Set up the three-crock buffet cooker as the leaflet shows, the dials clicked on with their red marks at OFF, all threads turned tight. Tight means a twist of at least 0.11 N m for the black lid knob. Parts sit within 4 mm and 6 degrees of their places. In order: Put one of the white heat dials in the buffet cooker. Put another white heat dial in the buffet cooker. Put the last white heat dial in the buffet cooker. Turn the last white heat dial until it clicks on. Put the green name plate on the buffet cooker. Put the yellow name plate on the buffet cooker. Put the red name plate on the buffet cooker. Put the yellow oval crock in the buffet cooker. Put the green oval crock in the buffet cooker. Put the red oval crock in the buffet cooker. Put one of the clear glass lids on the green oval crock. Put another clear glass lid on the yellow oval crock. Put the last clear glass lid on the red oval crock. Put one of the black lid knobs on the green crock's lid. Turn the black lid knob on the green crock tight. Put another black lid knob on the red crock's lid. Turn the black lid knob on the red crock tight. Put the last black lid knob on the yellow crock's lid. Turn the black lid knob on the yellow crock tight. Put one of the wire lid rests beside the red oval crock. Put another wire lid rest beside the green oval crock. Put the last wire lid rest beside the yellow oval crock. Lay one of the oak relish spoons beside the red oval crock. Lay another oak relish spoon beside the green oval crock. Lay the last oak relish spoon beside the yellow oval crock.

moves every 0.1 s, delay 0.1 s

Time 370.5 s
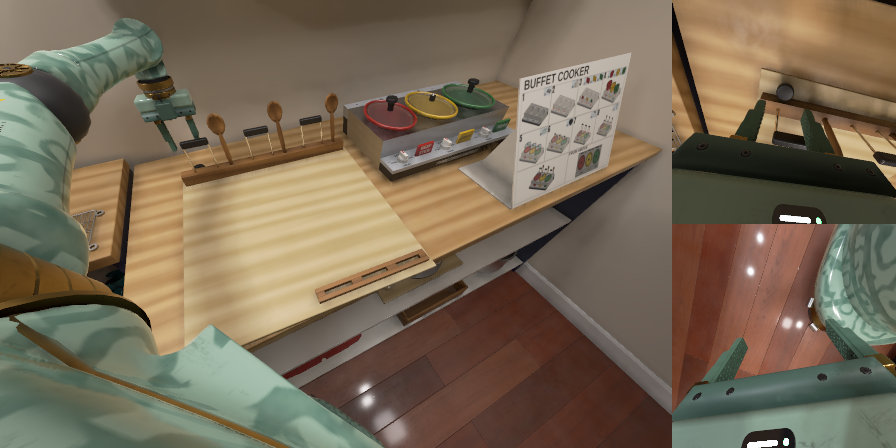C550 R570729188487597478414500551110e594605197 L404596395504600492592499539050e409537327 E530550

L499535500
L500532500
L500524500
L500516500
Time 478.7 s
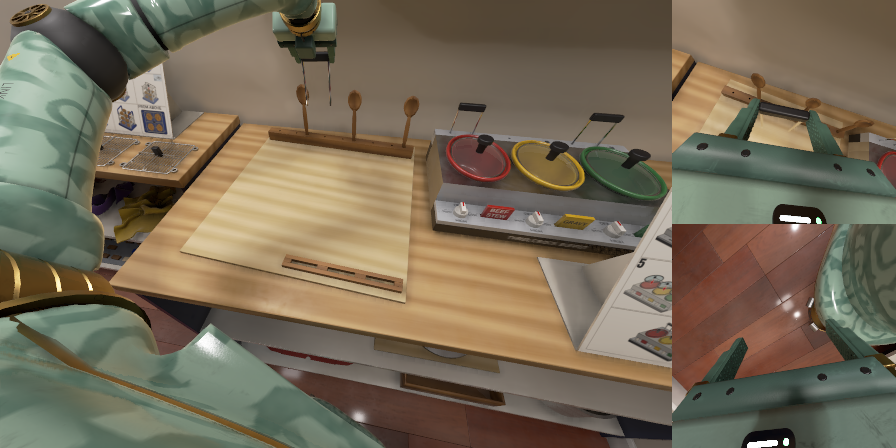C550 R570729188487597478414500551110e594606197 L492545409510567573599495491065e426524333 E530550

B502495497
B507486492
B512477486
B516468481
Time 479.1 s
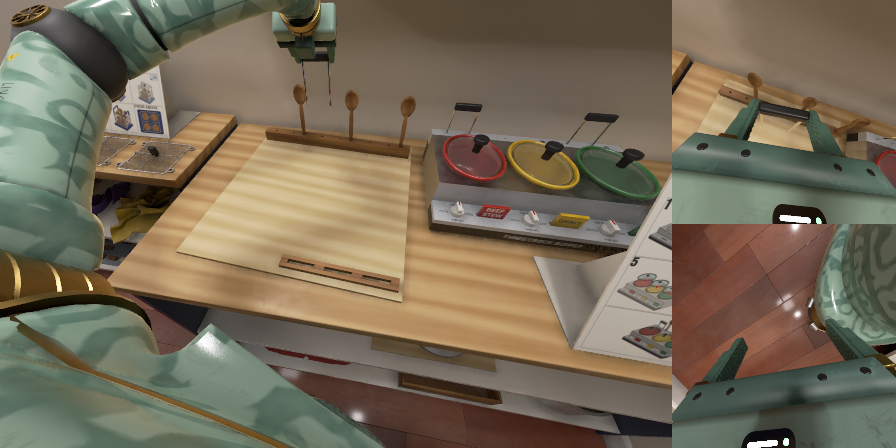C550 R571729188487597478414500551110e596606197 L492545409510567573599495491065e429524334 E530550

B519460477
B522455473
L501499499 B524450470
B526446468
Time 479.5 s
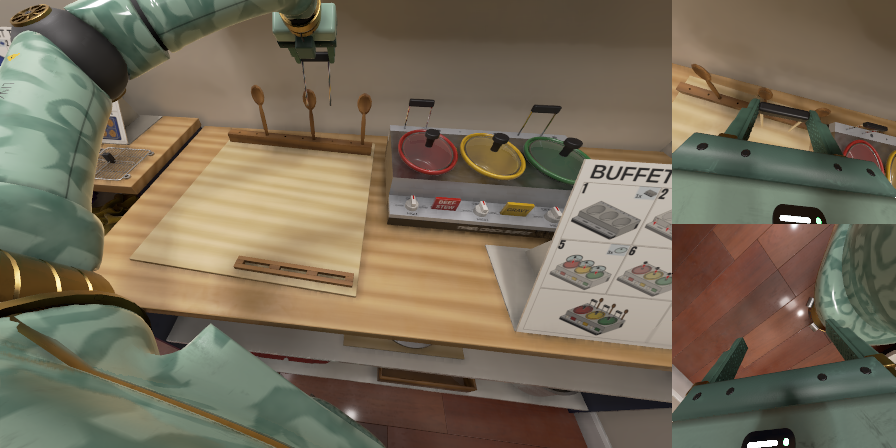C550 R571729188487597478414500551110e597606196 L492545409510567573599495491065e431524334 E530550

B526446468
B525447469
B524449470
B522454473
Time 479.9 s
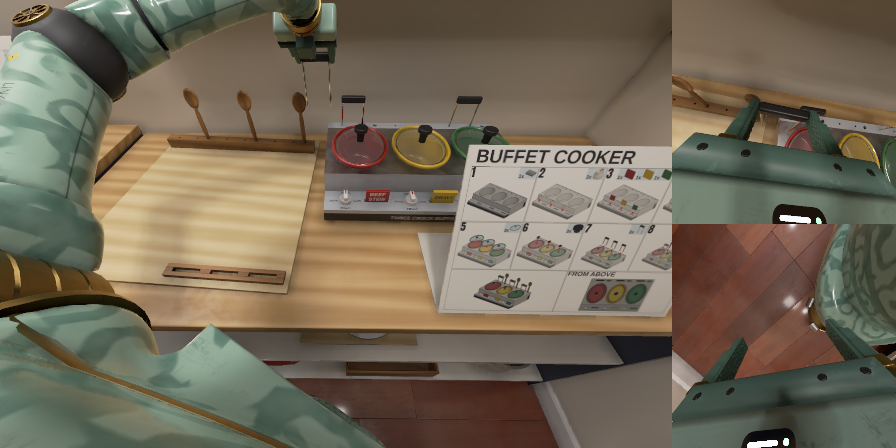C550 R570729188487597478414500551110e596606196 L492545409510567573600496491065e430524334 E530550

B519461477
B516469482
B511478487
B506487492
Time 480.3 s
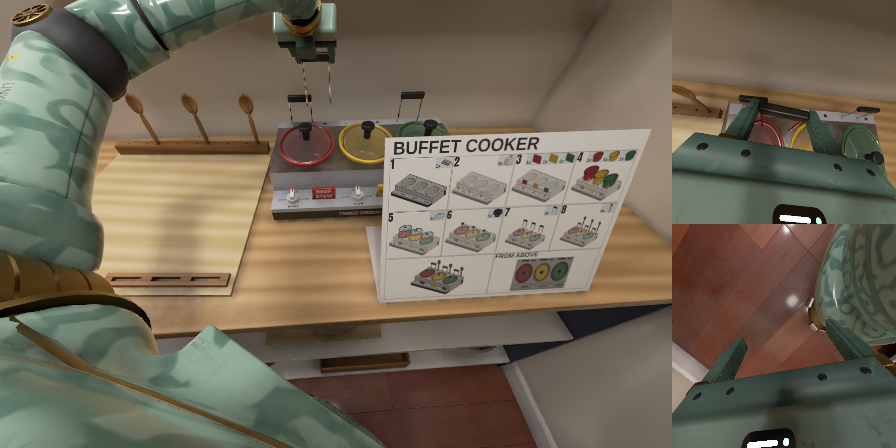C550 R570729188487597478414500551110e594606197 L492545409509567573600496491065e427524333 E530550

hold
hold
hold
hold
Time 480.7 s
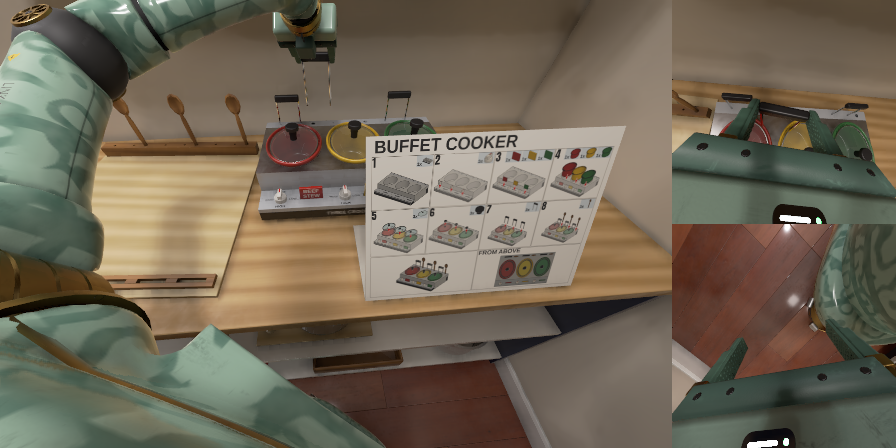C550 R570729188487597478414500551110e594606197 L492545409510567573600495491065e426524333 E530550

hold
hold
hold
L508505501501498501500
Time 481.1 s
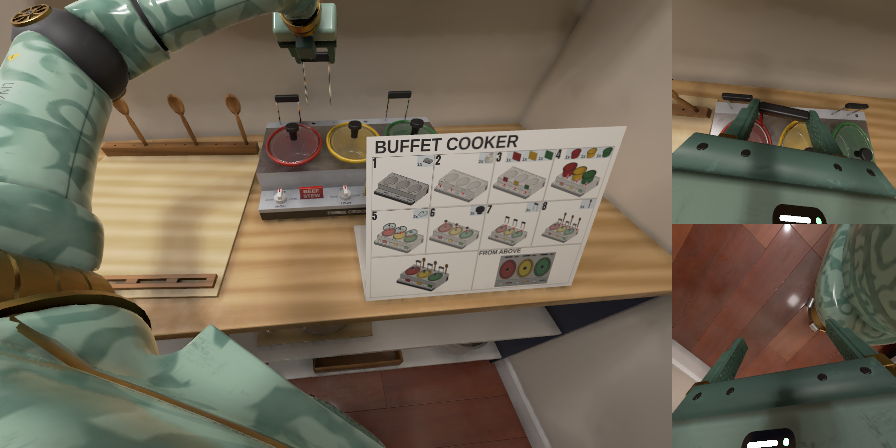C550 R570729188487597478414500551110e594606198 L492545409510567573599495491065e426524333 E530550

L517511503501496501500
L525516505501494502500
L529519507502492502500
L529518506502493502500
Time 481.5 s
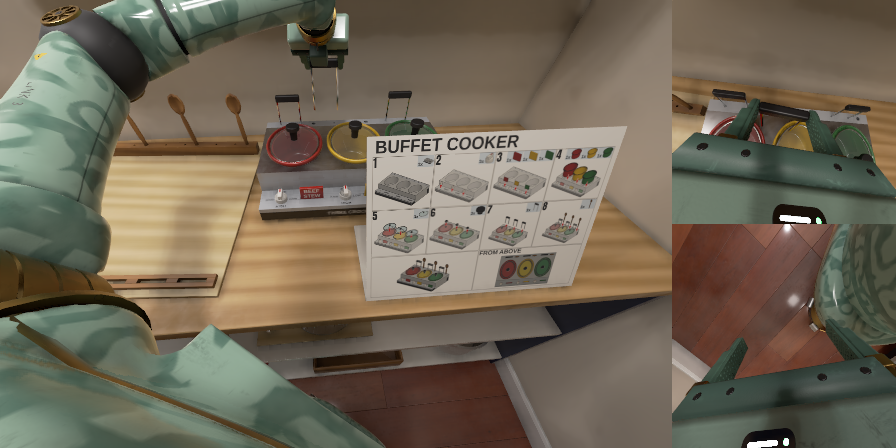C550 R570729188487597478414500551110e594606198 L500550411503567574600498498065e438525336 E530550

L524516504502494502500
L516510503502496501500
L510507501501498500500
L505502500500499500500
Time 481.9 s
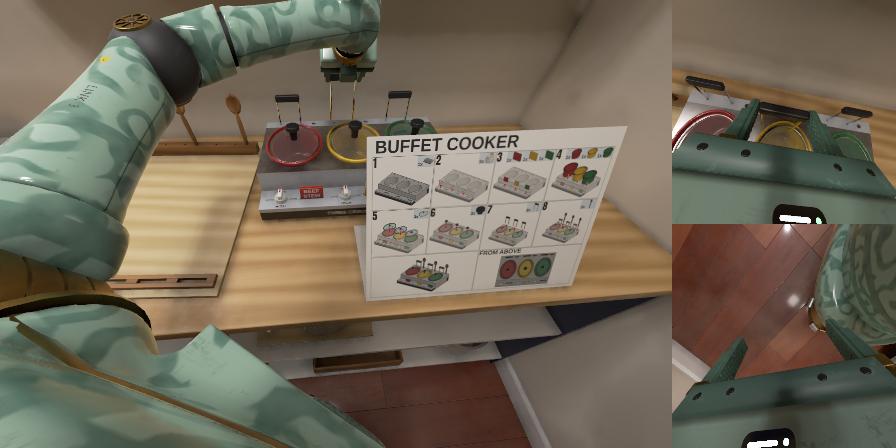C550 R570729188487597478414500551110e594606197 L509557413495565576600500506065e448527337 E530550

hold
hold
hold
hold
L499501509
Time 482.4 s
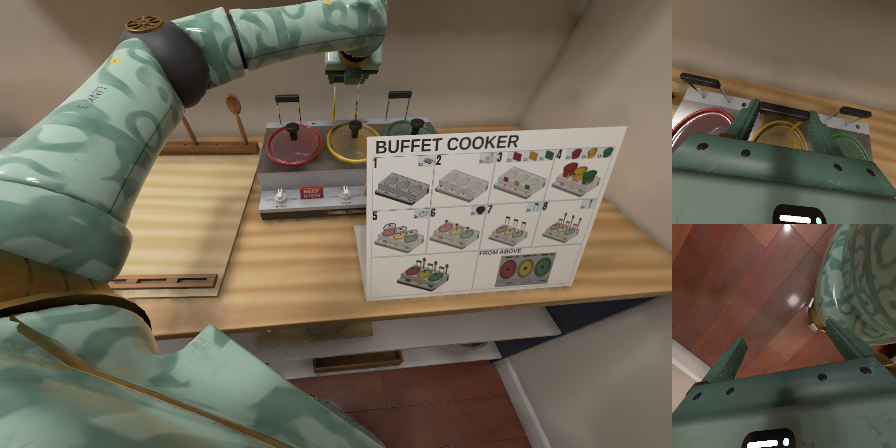C550 R570729188487597478414500551110e594606197 L510557413495565576600500507065e449527337 E530550

L498504519499500499500
L499507525
L499508526499500499500
L499510519
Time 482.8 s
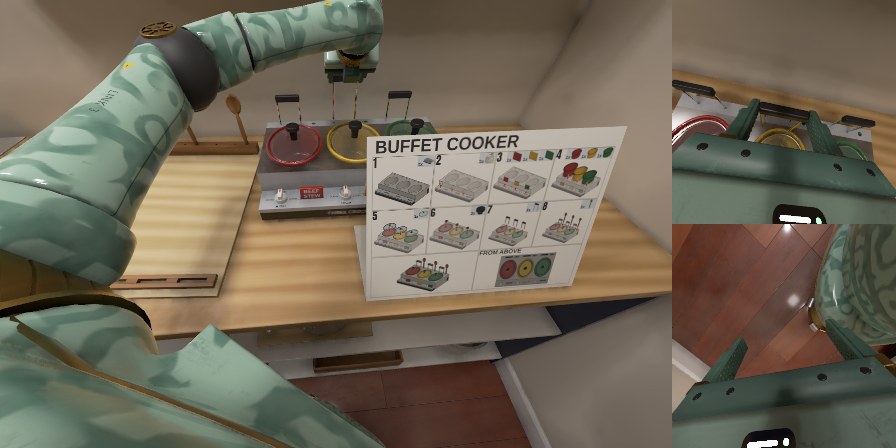C550 R570729188487597478414500551110e594606197 L509560421495567574600499507065e455530337 E530550

L499512511
L499510505
L500509502
L500504501
